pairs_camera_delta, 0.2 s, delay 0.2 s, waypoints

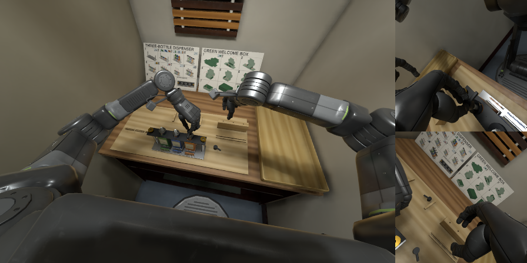R 129 -83 566, 0 57 82, -5 -82 57, 40, tips 14 19 124, 24 74 125, 6 74 125, -10 40 66, -21 39 59. L -35 -13 585, 0 57 82, -86 -42 29, 5, tips 15 -35 124, 24 -55 126, 7 -55 126, -10 -40 66, -22 -40 59. Base. Camera 690, 0 -57 -82

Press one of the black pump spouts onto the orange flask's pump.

R: position x=+0 y=+0 z=+0 rotation rx=+0.4 ry=-0.4 rz=-0.7 grip=+1 thumb thumb_x=+0 thumb_y=+0 thumb_z=+0 index index_x=+0 index_y=+1 index_z=+0 middle middle_x=+0 middle_y=+0 middle_z=+0 ring ring_x=+0 ring_y=+0 ring_z=+0 little little_x=+0 little_y=+0 little_z=+0 | L: position x=+0 y=+1 z=+2 rotation rx=-0.7 ry=-0.3 rz=+0.5 grip=-5 thumb thumb_x=+0 thumb_y=-5 thumb_z=+0 index index_x=+0 index_y=+4 index_z=-1 middle middle_x=+0 middle_y=+4 middle_z=-1 ring ring_x=+0 ring_y=+0 ring_z=+0 little little_x=+0 little_y=+0 little_z=-1 | base forward=+0 left=+0 turn_left=+0.0
